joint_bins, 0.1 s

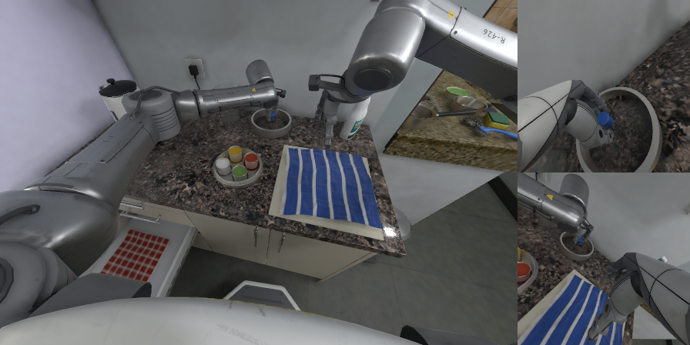R joints 82 56 -51 117 -113 97 -107, 551 -113 1086, 0 0 -100, 100 0 0, 104, tips 9 -10 133, 25 112 135, 7 113 135, -11 113 131. L joints 78 31 -73 72 56 -59 51, 829 46 935, 0 0 -100, -97 24 0, 33, tips 15 -26 134, 25 -76 136, 7 -75 135, -11 -76 131. Torso joints 685. Base. Camera 133 9 1379, 63 8 -77, 13 -99 0

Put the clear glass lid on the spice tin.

128 128 128 128 128 128 128 255 128 128 128 128 128 128 128 128 128 128 128 128 128 128 128 128 128 128 128 58 128 127 128 128 131 128 128 129 128 128 130 128 128 128 128 128
